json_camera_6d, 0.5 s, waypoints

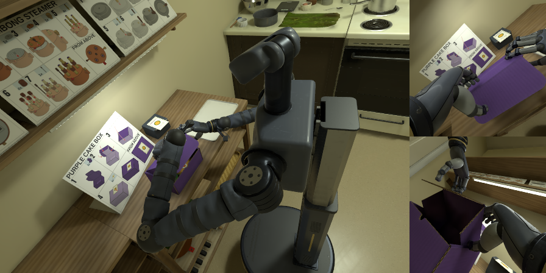R -104 16 1180, -76 60 25, -57 -44 -69, 62, tips 15 9 124, 21 85 126, 4 86 125, -13 86 122, -27 88 109. L -147 86 1033, 16 64 75, 81 35 -47, 63, tips 15 -7 124, 21 -86 125, 4 -85 125, -12 -86 122, -27 -88 109. Base. Camera 950, -20 -69 -70
{"right": {"position": [-0.104, 0.016, 1.180], "rotation": [0.303, 0.670, -0.678, -0.571, -0.442, -0.692], "gripper": 0.062, "thumb": [0.015, 0.009, 0.124], "index": [0.021, 0.085, 0.126], "middle": [0.004, 0.086, 0.125], "ring": [-0.013, 0.086, 0.122], "little": [-0.027, 0.088, 0.109]}, "left": {"position": [-0.147, 0.086, 1.033], "rotation": [0.561, -0.686, 0.463, 0.813, 0.350, -0.465], "gripper": 0.063, "thumb": [0.015, -0.007, 0.124], "index": [0.021, -0.086, 0.125], "middle": [0.004, -0.085, 0.125], "ring": [-0.012, -0.086, 0.122], "little": [-0.027, -0.088, 0.109]}, "base": [0.000, 0.000, 0.000]}

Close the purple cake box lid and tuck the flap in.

{"right": {"position": [-0.104, 0.018, 1.182], "rotation": [0.302, 0.669, -0.679, -0.575, -0.440, -0.690], "gripper": 0.068, "thumb": [0.014, 0.001, 0.124], "index": [0.022, 0.084, 0.126], "middle": [0.004, 0.086, 0.125], "ring": [-0.013, 0.086, 0.122], "little": [-0.028, 0.090, 0.109]}, "left": {"position": [-0.135, 0.081, 1.073], "rotation": [0.522, -0.672, 0.525, 0.852, 0.424, -0.306], "gripper": 0.063, "thumb": [0.014, -0.007, 0.124], "index": [0.021, -0.086, 0.125], "middle": [0.004, -0.086, 0.125], "ring": [-0.012, -0.086, 0.122], "little": [-0.027, -0.088, 0.109]}, "base": [0.000, 0.000, 0.000]}
